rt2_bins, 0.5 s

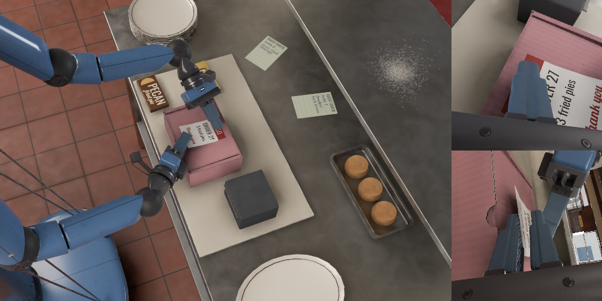R 535 -15 114, 68 72 -15, 21 0 98, 13. L 636 1 114, 22 -79 -57, -96 -27 0, 0. Base. Camera 324 -723 1327, 22 45 -86, 93 -37 4

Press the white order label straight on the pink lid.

0 117 116 134 128 128 128 197 128 128 128 128 128 128 254 128 128 128
